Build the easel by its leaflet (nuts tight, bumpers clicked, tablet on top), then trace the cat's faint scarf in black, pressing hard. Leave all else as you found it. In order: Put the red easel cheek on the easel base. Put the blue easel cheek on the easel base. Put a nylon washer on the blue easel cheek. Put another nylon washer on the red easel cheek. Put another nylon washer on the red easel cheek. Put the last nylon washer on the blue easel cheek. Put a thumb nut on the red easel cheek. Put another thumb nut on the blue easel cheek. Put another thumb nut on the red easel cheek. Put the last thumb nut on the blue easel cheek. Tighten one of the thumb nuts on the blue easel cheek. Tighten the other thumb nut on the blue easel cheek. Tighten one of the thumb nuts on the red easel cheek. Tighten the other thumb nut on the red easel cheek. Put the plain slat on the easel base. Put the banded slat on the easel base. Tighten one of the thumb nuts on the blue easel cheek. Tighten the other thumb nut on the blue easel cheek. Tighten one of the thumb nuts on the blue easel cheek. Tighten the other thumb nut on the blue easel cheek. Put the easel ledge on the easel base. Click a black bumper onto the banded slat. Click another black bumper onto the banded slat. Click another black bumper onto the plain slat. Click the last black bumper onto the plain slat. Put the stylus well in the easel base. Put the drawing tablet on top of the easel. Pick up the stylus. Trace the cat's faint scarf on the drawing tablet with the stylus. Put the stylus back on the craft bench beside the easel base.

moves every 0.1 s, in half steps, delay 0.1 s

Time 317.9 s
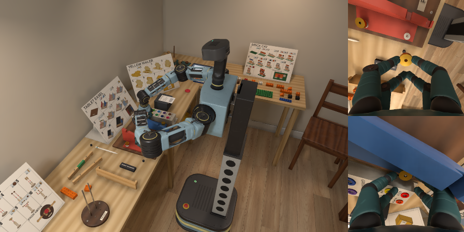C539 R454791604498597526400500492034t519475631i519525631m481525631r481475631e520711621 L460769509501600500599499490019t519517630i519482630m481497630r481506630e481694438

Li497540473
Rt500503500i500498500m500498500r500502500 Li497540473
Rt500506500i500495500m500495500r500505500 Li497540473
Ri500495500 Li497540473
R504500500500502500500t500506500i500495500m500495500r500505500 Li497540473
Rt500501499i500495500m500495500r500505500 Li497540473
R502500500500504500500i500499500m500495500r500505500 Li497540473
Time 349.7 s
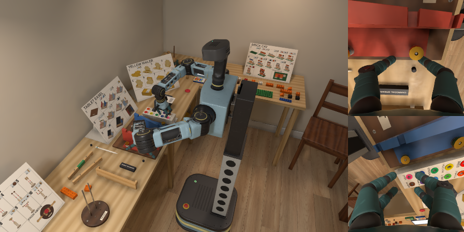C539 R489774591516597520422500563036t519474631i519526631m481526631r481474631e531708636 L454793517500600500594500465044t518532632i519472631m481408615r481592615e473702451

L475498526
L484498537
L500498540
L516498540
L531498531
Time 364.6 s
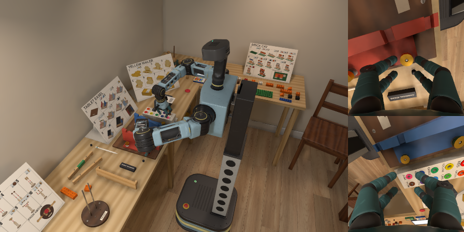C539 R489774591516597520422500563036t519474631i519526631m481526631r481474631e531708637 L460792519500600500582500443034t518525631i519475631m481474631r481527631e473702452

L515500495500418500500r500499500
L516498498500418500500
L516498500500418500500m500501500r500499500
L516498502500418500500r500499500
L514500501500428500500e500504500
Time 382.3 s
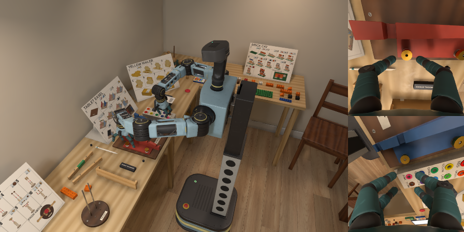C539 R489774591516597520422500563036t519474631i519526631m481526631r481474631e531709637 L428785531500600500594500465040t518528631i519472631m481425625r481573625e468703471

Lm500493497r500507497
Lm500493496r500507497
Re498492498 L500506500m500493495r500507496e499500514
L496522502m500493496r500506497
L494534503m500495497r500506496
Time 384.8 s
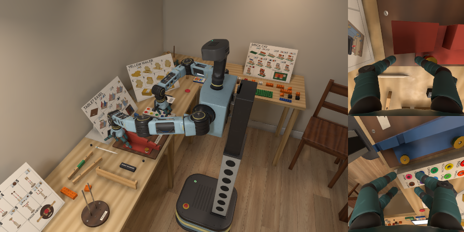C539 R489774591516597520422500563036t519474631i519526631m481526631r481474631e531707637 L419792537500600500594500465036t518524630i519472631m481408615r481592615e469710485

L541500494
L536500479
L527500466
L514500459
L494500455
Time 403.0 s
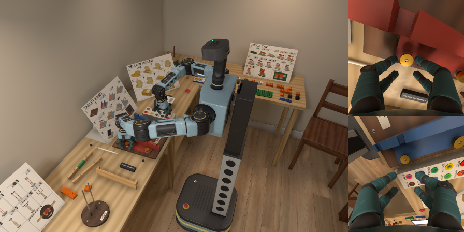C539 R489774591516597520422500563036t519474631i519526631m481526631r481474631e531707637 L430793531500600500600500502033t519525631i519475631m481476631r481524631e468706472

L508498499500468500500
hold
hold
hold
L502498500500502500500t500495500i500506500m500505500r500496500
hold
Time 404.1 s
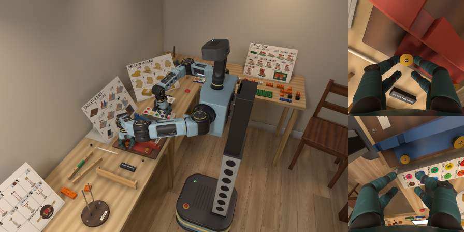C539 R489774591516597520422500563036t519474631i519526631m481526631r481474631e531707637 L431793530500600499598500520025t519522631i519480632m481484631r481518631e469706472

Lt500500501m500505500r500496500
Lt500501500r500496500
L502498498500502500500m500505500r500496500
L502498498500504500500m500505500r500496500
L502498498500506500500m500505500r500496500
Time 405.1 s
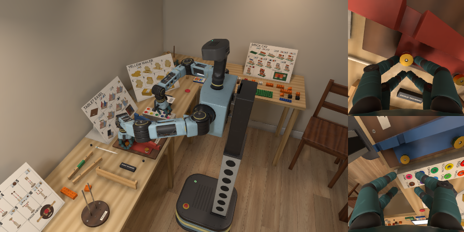C539 R489774591516597520422500563036t519474631i519526631m481526631r481474631e531707637 L430793530500600499600500497027t519523631i519480632m481494632r481508631e469707472

L494498501500544500500t500483494i500528487m500525484r500476485
L496498502502544500500t500473488i500540475m500537470r500464472
L496498502500544500500t500472485i500542470m500539465r500461467
L496498502500544500500t500472486m500539466
L496498504500546500500
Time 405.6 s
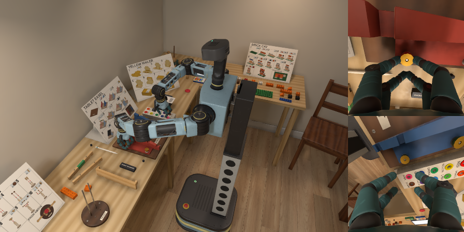C539 R489774591516597520422500563036t519474631i519526631m481526631r481474631e531707637 L428793531500600500595500469019t519519629i519484631m481497630r481506630e468706473

L498498504500546500500
L499498508502546500500
L499496510500546500500
L501496510500544500500
L503496512500536500500
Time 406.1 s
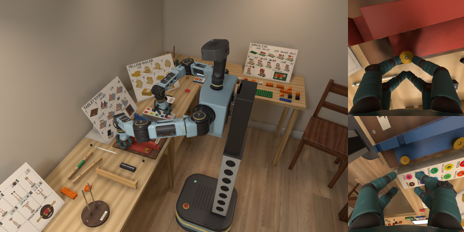C539 R489774590516597520422500563036t519474631i519526631m481526631r481474631e531707637 L426793530500600499578500437015t519517629i519485630m481497630r481506630e469708474

L509496513502526500500t500476488
L511496513502520500500
L511496513500516500500
L511496513500516500500
L513496513500516500500e499498514
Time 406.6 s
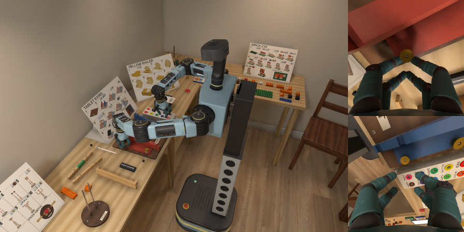C539 R489774591516597520422500563036t519474631i519526631m481526631r481474631e531707637 L425793531499600499568500426013t518516628i519487630m481497630r481506630e468708475

hold
Li500536473
hold
hold
L508496503500500500500
hold
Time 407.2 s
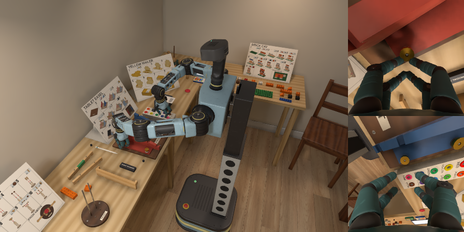C539 R489774591516597520422500563036t519474631i519526631m481526631r481474631e531707637 L424793530499600499564500423008t517513627i519489629m481497630r481506630e468707475

hold
L515494510t501487494i500527480r500459466
hold
L517494512t501488494i500526481m500538467r500460468
L523496516502498498500t501496498i500515490m500525481r500474481
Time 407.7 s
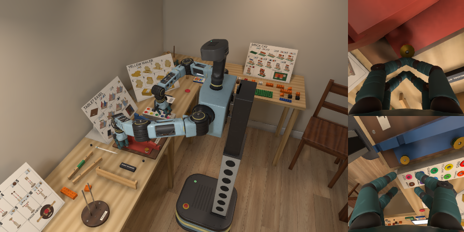C539 R489774591516597520422500563036t519474631i519526631m481526631r481474631e531707637 L423793530498600499564500423000t518505625i519498626m481496630r481505630e468707475

L528496521502496496500t501511503i500492501m500498496r500500496
L530496521502496496500t501521506i500476505m500479501r500519501
L530496521502496498500t501524506i500472505m500478501r500521501
L524496518500494500500t501519504i500476504r500518502
L508498505t500507501i500488501m500491501
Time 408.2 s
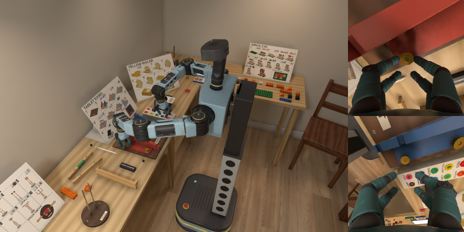C539 R490773591516597520422500563036t519474631i519526631m481526631r481474631e531707637 L427792533499600500566500425038t519528631i519473631m481477631r481523631e468707475

L498502496500494500500t500499500i500499500m500497500r500503500
L499502494502488498500t500496500i500504500
L505500492502464500500
L511498493500440500500t500498500i500504500m500501500r500499500
L515496493500422500500
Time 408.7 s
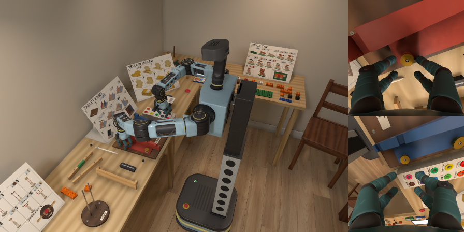C539 R489774591516597520422500563036t519474631i519526631m481526631r481474631e531707637 L427793532500600500579500438037t519526631i519474631m481474631r481526631e468708474

L515498493500414500500t500498500e498496496
L515498495500412500500m500501500r500499500e498494498
L515498495500414500500e498494498
L516498498500414500500e500494496
L516498500500420500500
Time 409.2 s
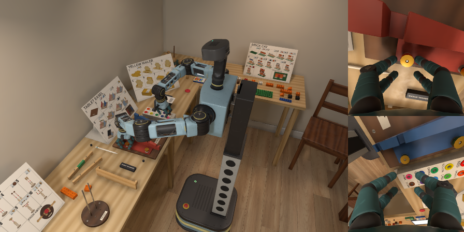C539 R489774591516597520422500563036t519474631i519526631m481526631r481474631e531707637 L430793531500600500600500497033t519524631i519475631m481475631r481525631e468706472

L512498499500444500500
hold
hold
hold
hold
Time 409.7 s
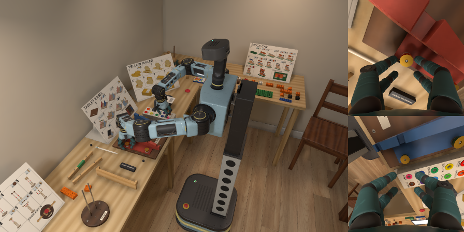C539 R489774591516597520422500563036t519474631i519526631m481526631r481474631e531707637 L431793531500600500598500521033t519524631i519475631m481475631r481525631e468706472

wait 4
Lt500494500i500506500m500505500r500495500
L502498498500502500500
Lt500494500i500506500r500495500
Lt500499499i500506499m500505500r500495500
L502500498500502500500i500501499r500495500
L500500498500504500500m500505500r500495500
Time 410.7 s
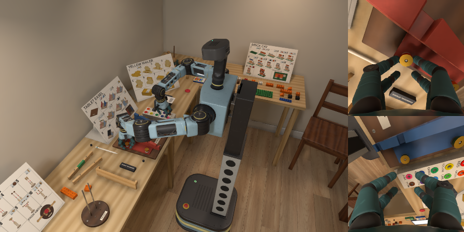C539 R489774591516597520422500563036t519474631i519526631m481526631r481474631e531707637 L431792531500600500598500520024t519521632i519480631m481481631r481518631e468706472

Lm500505500r500495500
L502498500r500495500
L502498500500502502500t499500500i500499500m500504500r500495500
L502498500500504502500m500504500r500495500
Lm500504500r500495500
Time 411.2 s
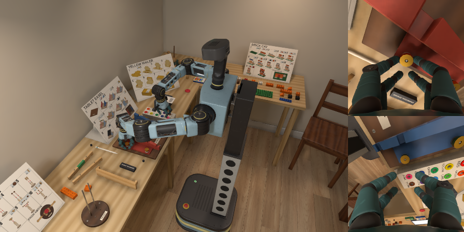C539 R489774591516597520422500563036t519474631i519526631m481526631r481474631e531707637 L431793531500600500598500518025t519521631i519480631m481487631r481512631e469706472

L500498498500506500500m500505500r500495500
L498498498500516500500t501500500m500505500r500495500
L496498498500530500500m500505500
L496498500500540500500t500499500i500501500m500501500r500499500
L496500500500544500500t500487496i500518494m500517491r500483491
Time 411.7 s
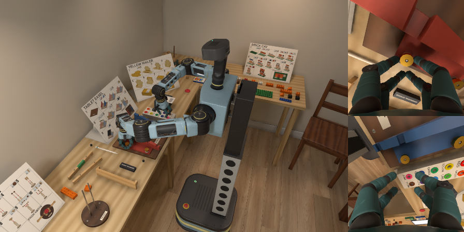C539 R489774591516597520422500563036t519474631i519526631m481526631r481474631e531707637 L430792531500600500600500506026t519522631i519479631m481492631r481506632e469706472

L496500500500544500500t500476489i500534483m500531478r500468477
L494498499500544500500t500470484i500541473m500539467r500461466
L494498501500544500500
L494498501500544500500
L494498503500544500500i500540472e499498514
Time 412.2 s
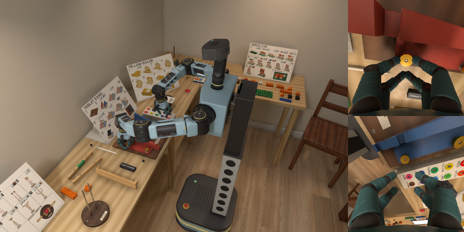C539 R489774591516597520422500563036t519474631i519526631m481526631r481474631e531707637 L429793531500600500597500474019t519518630i519483630m481495630r481504630e469707472

L494498503500544500500
L496498504500536500500
L496498500500526500500
L496496496500518500500
L496496496500516500500
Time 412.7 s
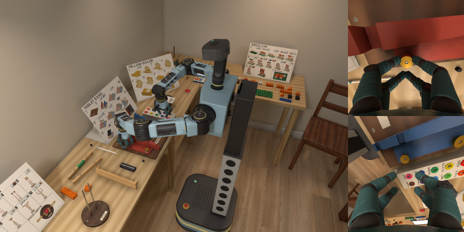C539 R490774591516597520422500563036t519474631i519526631m481526631r481474631e531708637 L428793532500600500587500451018t520518630i519484630m481495630r481504630e468707474

L494498495500516502500
L494498495500516502500
L494498495500524502500i501539474
L492498495500532500500
L492498497500532500500
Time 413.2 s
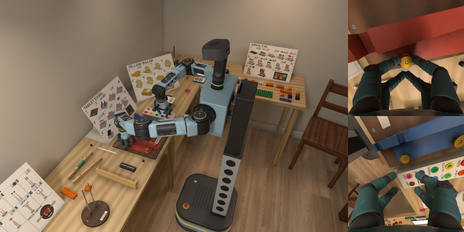C539 R490774591516597520422500563036t519474631i519526631m481526631r481474631e531708637 L428793533500600500579500439017t520518630i519484630m481495630r481504630e468708475

L491498493500526500500
L491496491500518500500i501537475
L491496489500516500500i501536475
L489496489500514502500i501536475
L489498489500514502500
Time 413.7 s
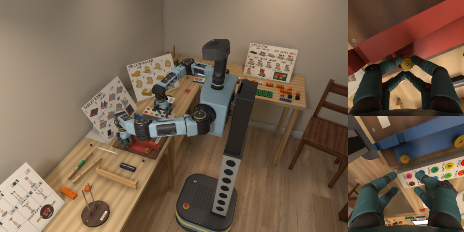C539 R490774591516597519422500563036t519474631i519526631m481526631r481474631e531708637 L428793534501600500567499426014t520517629i519486629m481495630r481504630e468708476

hold
hold
hold
hold
L500500496500500500500
hold
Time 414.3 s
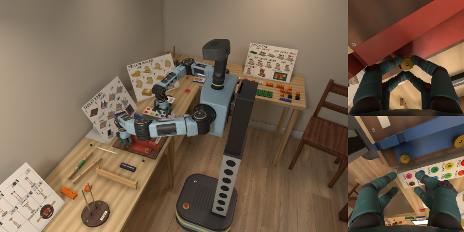C539 R490774591516597519422500563036t519474631i519526631m481526631r481474631e531708636 L428793534500600500563500423014t520516629i519486629m481495630r481504630e469708476

L498500496
hold
Lt498485492i500528479m500539467r500461466
hold
Li500528478
L488500483t499490495i500526480m500537470r500463469
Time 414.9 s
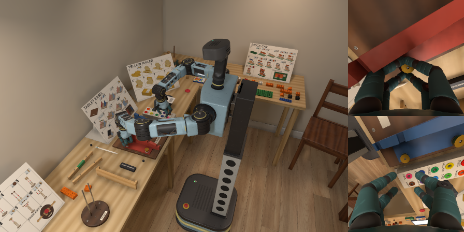C539 R490774592516597519422500563036t519474631i519526631m481526631r481474631e531708636 L429793535501600501564500423000t520503624i519494627m481495630r481504630e469709476

L482498478498498504500t499502500i500512491m500520485r500480485
L480498476t499517505i500490501m500492498r500509498
L480498474498494502500t499525507i500478504m500476501r500525501
L484502474498494502500t498528507i500475505r500525502
L488504475496494502500t497530507i500476504m500483502r500518502
L491506473496496502500t496532507i500482502
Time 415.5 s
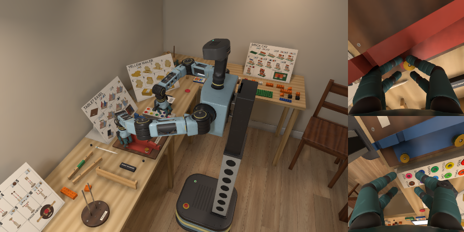C539 R490774592516597519422500563036t519474631i519526631m481526631r481474631e531708636 L428792536501600502566501425010t523508625i519482630m481478630r481521631e468708476

L493506473496496502500t495534506i500486500m500498500r500502500
L493506473494498501500t494536506r500499500
L496510476494498501500t494533503i500498499m500501500
L500494496498496502500t498499500i500506499
L506476503498492502500t501485499i500508499
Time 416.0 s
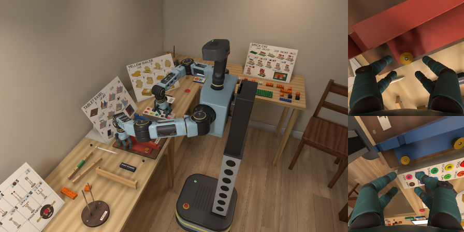C539 R489774590516597520422500562036t519474631i519526631m481526631r481474631e530708636 L426793531501600500569500428063t517544632i519464632m481472631r481528631e469708474

L508462503500490502500t502483499i500507500m500501500
L506450499500486502500t501489499r500499500
L504452496500486500500i500503500m500501500
L502468496
hold
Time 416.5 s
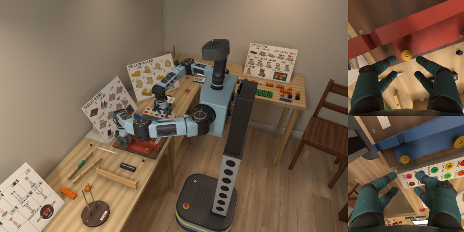C539 R489774591516597520422500563036t519474631i519526631m481526631r481474631e531708637 L427785532499600500574500433038t518527631i519473631m481473631r481527631e468705472

hold
hold
hold
R493478511491508509500t500497500i500503500m500503500r500497500 L502474500t500503500i500497500m500498500r500502500
R482456524482516516500 L504446500e498474496
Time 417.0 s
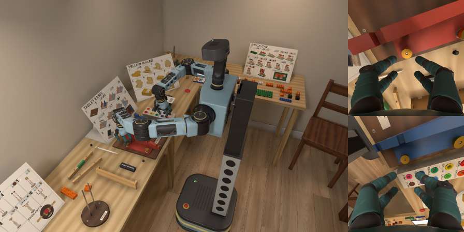C539 R489774591516597520422500563036t519474631i519526631m481526631r481474631e531707637 L427784532500600500576500435036t518526631i519474631m481473631r481527631e468704472

R470434537471524525500 L508414505t500502500m500498500r500502500e499458490
R470428541469526529500 L519398512500498500500e501450492
R477444530478520524500 L539402530500496500500
R488470517 L560418546500492500500
L573448557
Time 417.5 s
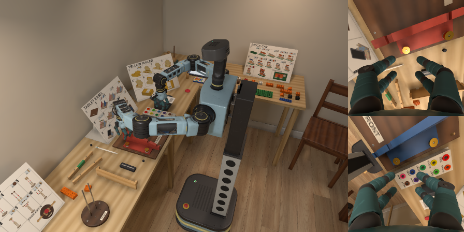C539 R484762597502600502432500573042t519471631i519529631m481529631r481471631e541704646 L429768534500600500576500435042t518529631i519471631m481472631r481528631e468696469

L573474557500492498500
R502500498500500500500 L552490541
R502500498 L530496523
hold
L504500500500500500500
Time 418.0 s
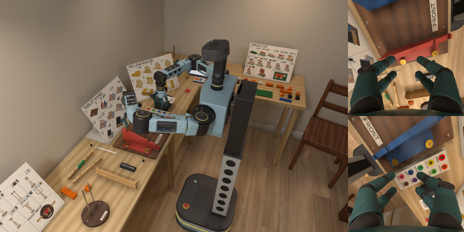C539 R483761598500600500433500574042t519471631i519529631m481529631r481471631e542704646 L441761544500600500579500439042t518529631i519471631m481471631r481529631e468693473

hold
hold
hold
hold
B504504502
B512510507
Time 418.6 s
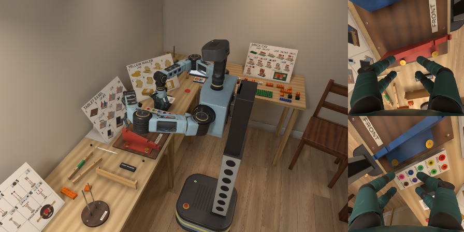C539 R483761598500600500433500574042t519471631i519529631m481529631r481471631e542704646 L441761544500600500579500439042t518529631i519471631m481471631r481529631e468693473

B521518512
B528525516
B535532520
B542537524
B547542527
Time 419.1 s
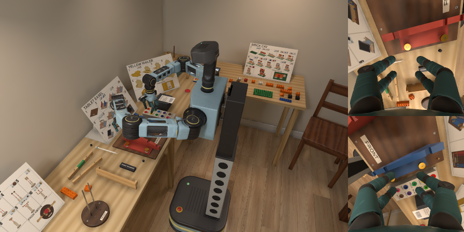C539 R459761584500600500429500570042t519471631i519529631m481529631r481471631e515704636 L421761528500600500583500444042t518529631i519471631m481471631r481529631e452693459

B550545529
B552548531
B553548531
B552547530
B550545529
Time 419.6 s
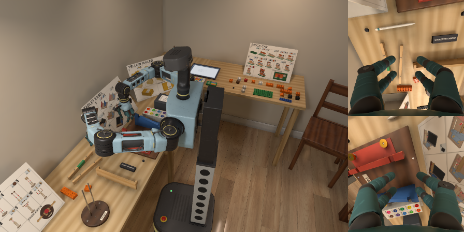C539 R421761558500600500422500562042t519471631i519529631m481529631r481471631e471704616 L389762498500600500588500453042t518529631i519471631m481471631r481529631e428693433

B546542527
B541537524
B534531520
B527524516
B519517511
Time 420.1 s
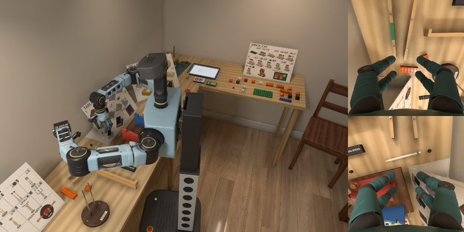C539 R394761535500600501417500556042t519471631i519529631m481529631r481471631e440704597 L367762473500600500592500460042t518529631i519471631m481471631r481529631e411693411

B511509506
hold
hold
hold
hold
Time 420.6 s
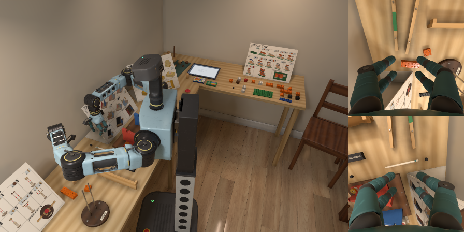C539 R391761533500600500416500555042t519471631i519529631m481529631r481471631e436704595 L365761470500600500592500461042t518529631i519471631m481471631r481529631e409693408

hold
R491508471 L501500464
R483514444 L505498430
R474524411 L509498386
R467528388 L510500358e552502403
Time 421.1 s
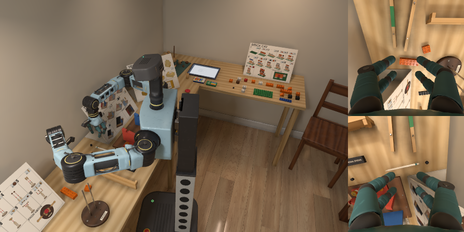C539 R389763525500600500416500555042t519471631i519529631m481529631r481471631e431706589 L365761461500600500592500461042t518529631i519471631m481471631r481529631e412693401

R460532374 L509500342e564500398
R459534367 L510498338e570504404
R457536365 L510498338e573504415
R459538367 L511500342
R460540374 L512500354
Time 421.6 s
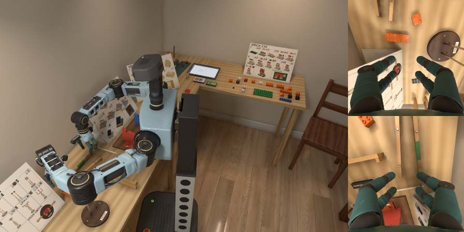C539 R379771498501600501416501555042t519471631i519529631m481529631r481471631e420710562 L367761427499600501592501461042t518529631i519471631m481471631r481529631e427694380

R465544386 L510498374
R474550413e501518390 L508498418
R484552442 L504498460
R491540473
hold
